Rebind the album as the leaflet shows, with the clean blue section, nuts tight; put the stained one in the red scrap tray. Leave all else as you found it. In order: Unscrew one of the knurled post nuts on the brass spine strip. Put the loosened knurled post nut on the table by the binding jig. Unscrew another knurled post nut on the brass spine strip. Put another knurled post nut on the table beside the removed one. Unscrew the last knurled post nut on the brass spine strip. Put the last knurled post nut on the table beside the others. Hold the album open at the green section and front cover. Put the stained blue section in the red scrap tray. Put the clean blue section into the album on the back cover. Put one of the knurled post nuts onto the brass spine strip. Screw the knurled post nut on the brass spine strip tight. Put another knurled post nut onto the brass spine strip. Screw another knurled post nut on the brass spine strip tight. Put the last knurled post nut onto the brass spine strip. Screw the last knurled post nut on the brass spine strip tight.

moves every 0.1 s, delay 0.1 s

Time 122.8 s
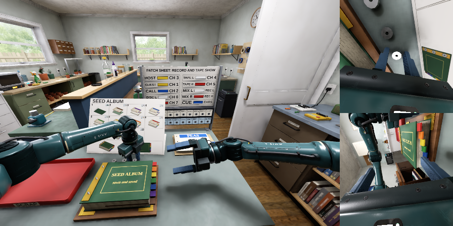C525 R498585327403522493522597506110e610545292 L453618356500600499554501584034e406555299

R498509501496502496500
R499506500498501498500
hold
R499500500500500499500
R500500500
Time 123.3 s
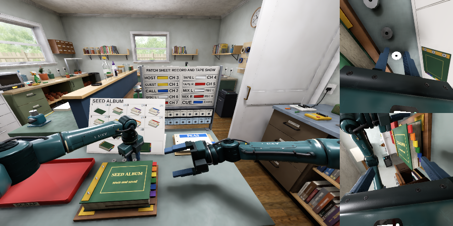C525 R497588327404526494526597502110e609544293 L453618356500600499554501584034e406555299

R500500500
hold
R497504501499500503486 L500495500
R490513501499500507500 L500485500500499500500
R483521501499500511500 L500473500500498500500
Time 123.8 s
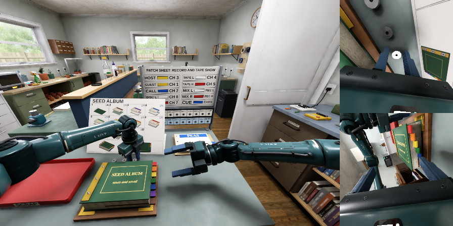C525 R495590327403522494522598501096e608549294 L453616356500600500553500585034e406554299

R478525501499500512500e483543509 L500462500500498500500
R476524501499500511500 L500456501500498500500
R477516500 L499456502500498500500
R479509499500500502500 L500462503500498500500
R480504500 L500471505
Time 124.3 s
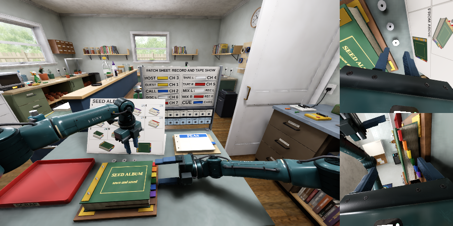C525 R483600327401507493507600500096e599566299 L453595357500600500550500587034e406545299

R485503500 L501483505500499500500
R492500500 L500492503
hold
hold
R500500500500500500460
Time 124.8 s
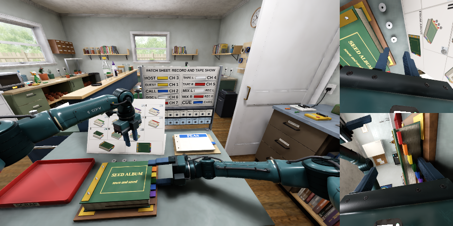C525 R479601327401507493507600500096e596567300 L453590358500600500549500587034e407542300

R500500500500500500460
R500500500500500500460
R500500500500500500460
R500499500500500501460
hold
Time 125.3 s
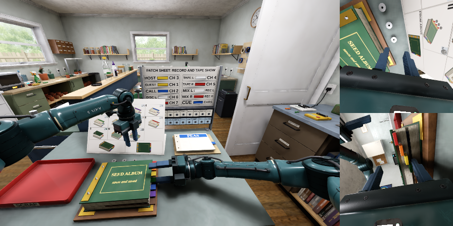C525 R479601327401507493507600500064e596567300 L453590358500600500549500587034e407542300

hold
hold
hold
hold
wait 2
R493500499
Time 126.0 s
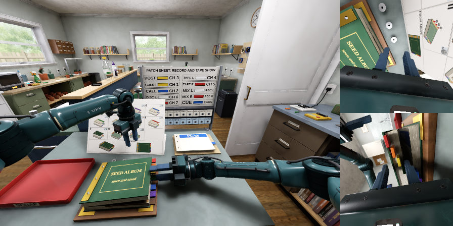C525 R479601327401507493507600500038e596567300 L453590358500600500549500587034e407542300

R488500499
R485501499
R486501499
R485501498
R485500499 L500500500
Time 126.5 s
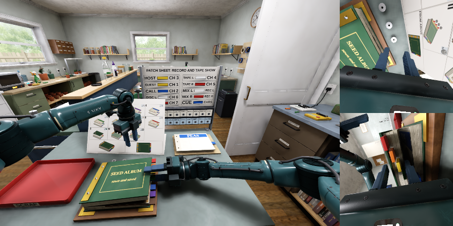C525 R473602326401507493507600500038e591569302 L453590358500600500549500587034e407542300

R485500499
R486500499500501500500
R490501499500500498500
R496502500500500497477
R499502500500500498500
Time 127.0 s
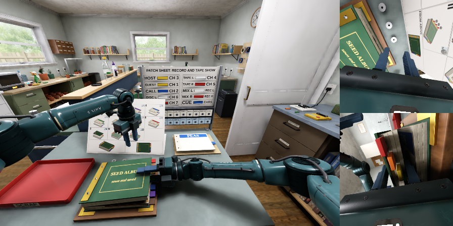C525 R468603326401510493510599500035e588569304 L453590358500600500549500587034e407542300

R500502500
hold
hold
hold
R499500500499500499500
hold
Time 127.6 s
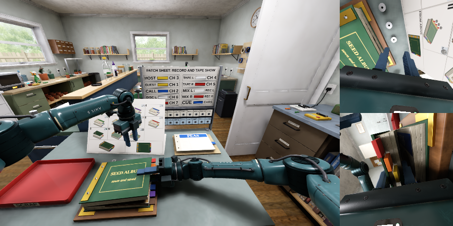C525 R468603326401510493510599501027e587570304 L453590358500600500549500587034e407542300

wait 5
R500499500499500500500
R500498500499500501500
R500497500
R500494500499500502500
R500487499
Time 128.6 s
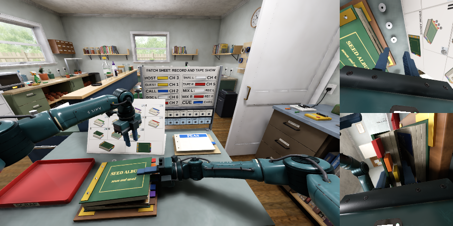C526 R468603326401511493511599501027e588569304 L453590358500600500549500587034e407542300

R500479499
R500473499
R500473500e503488502
R500472500e505487501
R502472499e505488500
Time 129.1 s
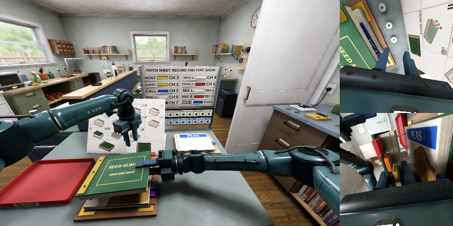C526 R468592326401511493511599500027e589563305 L453590358500600500549500587034e407542300

R510474496500500504500e512492495
R520479493500500505500e521495489
R533487488
R543493483500500504500
R549497481499500505500
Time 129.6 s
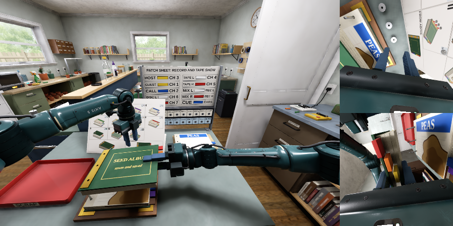C526 R481583321401509493509600500027e603555298 L453590358500600500549500587034e407542300

R550498480
R551498481500500504500
R550498481500500504500
R551498480500500505500e531495456
R550498480 L501500498500499500500
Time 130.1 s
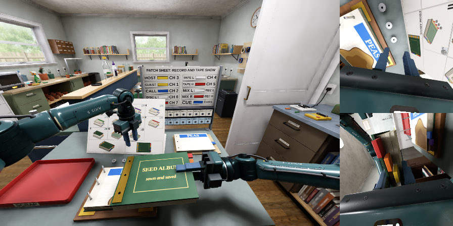C526 R505583313400506493506600500027e619553282 L453590358500600500549500587034e407542300

R549497481500500504500 L506502491500494500500
R550498481499501504500 L513505483500490500500
R550498480499501505500 L520507473500488500500
R551498480500500505500 L525509466500487500500
R549498481 L527509462500487499500
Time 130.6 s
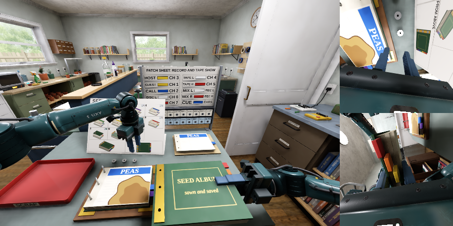C526 R532582303400502493502600500027e631550257 L459592350500600500536500593034e405543299

R545498482499501504500 L528510462499487499500
R536498486499501505500 L528510462499487500500
R526498490 L528510462499487500500
R514498495 L527510463499487499500
L525509466499487499500
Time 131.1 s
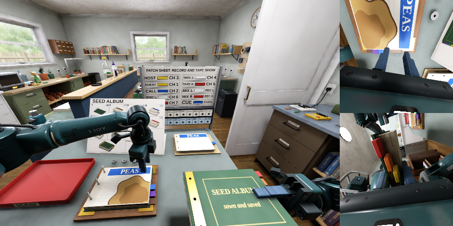C526 R551582296400500493500600500027e633548239 L474598330500600501513499599034e406546299

L520507473499487500500e509501505
L514504481499488500500e507498503
L507502490500492500500
hold
hold
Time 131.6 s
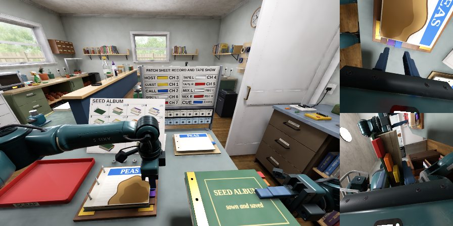C525 R552582296400500493500600500027e633548237 L482600320499600501494499600034e410546302

hold
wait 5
L500501500
L498508501499501499500
L497515502
L496518502
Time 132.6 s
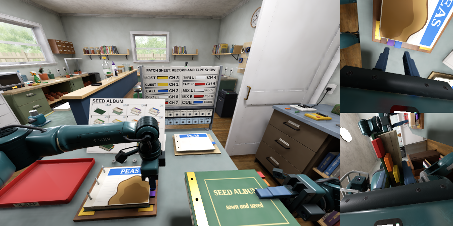C525 R552582296400500493500600499027e633548237 L481603320500600499495501600034e409548301

L498518501
L499516500
L500513500
L500508500
hold
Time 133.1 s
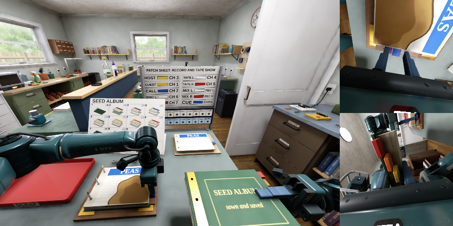C526 R552582296400500493500600499027e633548237 L481611320501600499495501600034e409552301

hold
L500499499500500500475
hold
hold
hold
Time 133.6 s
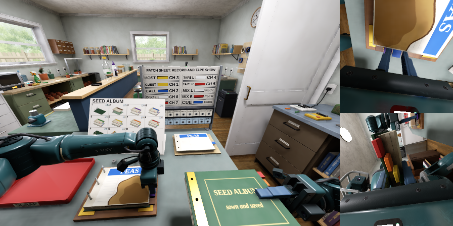C526 R552582296400500493500600499027e633548237 L481611320501600499495501600021e409552301

hold
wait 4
L500496500
L500491500
L499486500
L499483500
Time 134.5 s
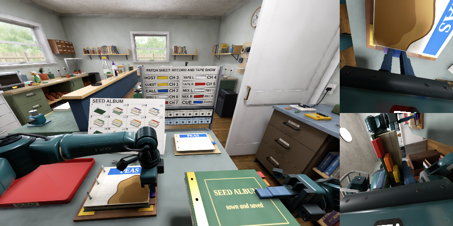C526 R552582296400500493500600499027e633548237 L481609320501600499495501600018e408551301

L500482500
L500482500
L500482500500500501500
L500483500
L500484500
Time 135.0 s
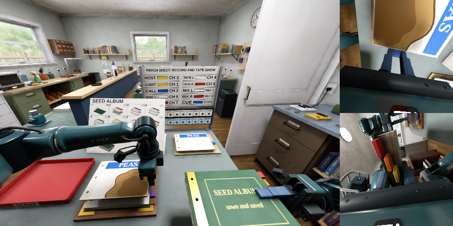C526 R552582296400500493500600499027e633548237 L481600321501600499495501600018e409546301

L500485500
L500491500
hold
hold
hold
L499499499
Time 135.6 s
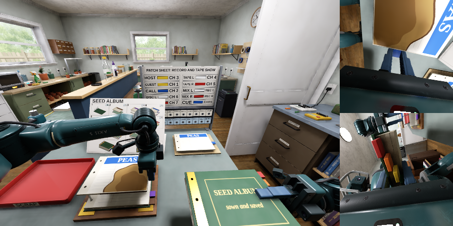C526 R552582296400500493500600499027e633548237 L481595321501600499495501600018e409544301

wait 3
L500500500
hold
hold
L491499501
L478499502
L463500504
L453500505
